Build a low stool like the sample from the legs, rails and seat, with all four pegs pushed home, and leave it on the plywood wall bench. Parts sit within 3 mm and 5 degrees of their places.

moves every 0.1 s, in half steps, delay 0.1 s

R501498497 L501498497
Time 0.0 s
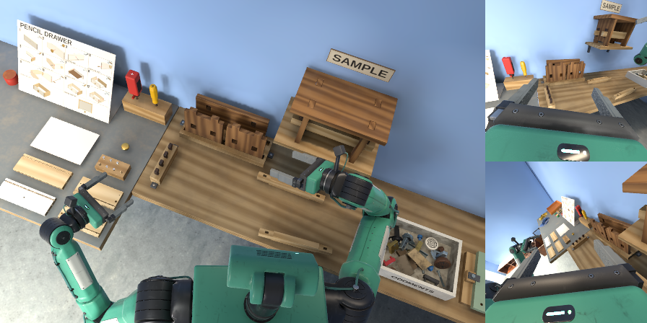C561 R556764395422535552562536569110e647821383 L438806389566516574573509433110e427873301

L502498499
L501496502504500503500
L503494510508500507500
L502490517512498510500
L502488526515498515500e490494515
L502484533519498519500e483490516
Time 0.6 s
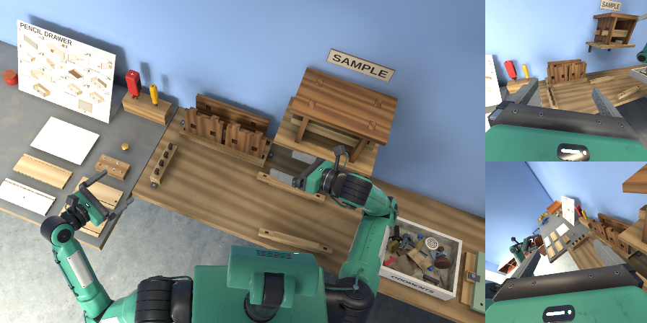C561 R555764395422535552562536569110e647821383 L438805392565515575573515433110e427873303

L504480541525496525500e484488522
L503476548529494530500e485488528
L506474554534494534500e485488531
L506470558537494539500e482484534
L508466562540494545500e479482536
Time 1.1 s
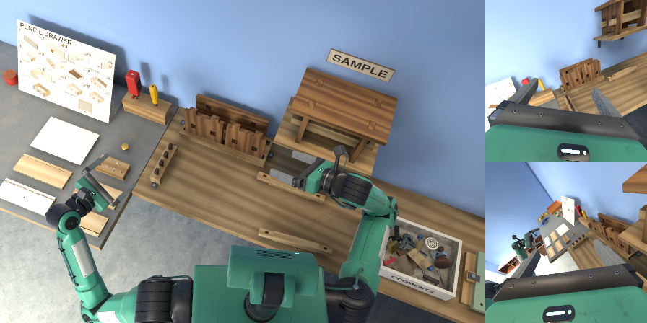C561 R555764395422535552562536569110e647821383 L438801403559512580568547443110e423870309

L510462565542492550500e478478539
L511460567547490554500e479478541
L513456568551488561500e477474542
L515452567552488568500e475470543
L518448568553486574500e476466544
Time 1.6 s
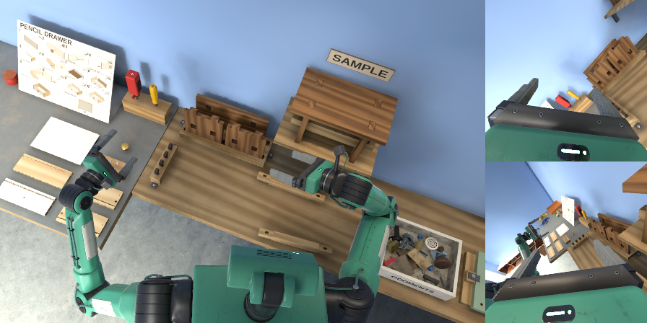C561 R555764395422535552562536569110e647821383 L441791421550503587538589475110e417865319

L520446564555484577500e475464543
L525444559557482583500e474464541
L529442555559480586500e473462539
L532442548561480590500e475458538
L536442542560478592500e474456536
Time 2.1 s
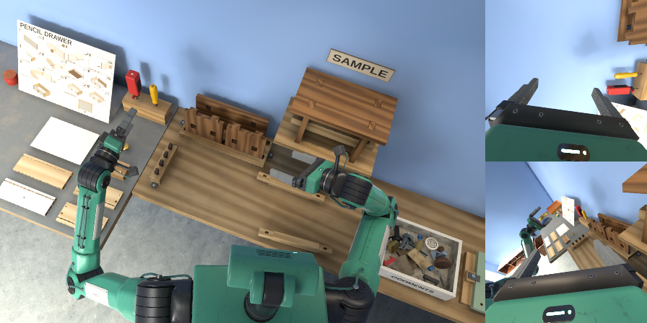C561 R555764395422535552562536569110e647821383 L447778438539489591469592524110e410855330

L539444536561476594500e475454534
L545446526562474596500e474454532
L549452519563474598500e475452529
L550456514563472598500e475452525
L552462509565472597500e477450521
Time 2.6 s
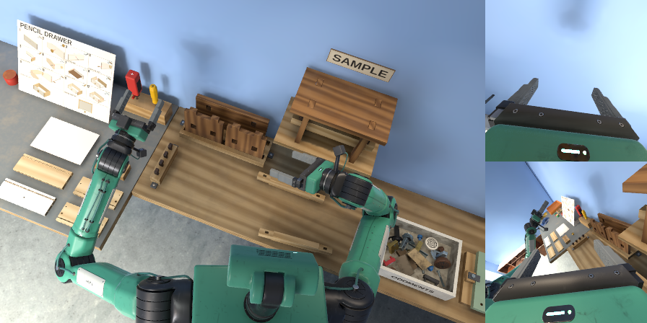C561 R555764395422535552562536569110e647821383 L457764447537470588411514543110e403843338

L555470500567472596500e477450517
L556478495568474593500e475450513
L556488491567474591500e476450510
L554498487568474590500e477450508
L551506482569478588500
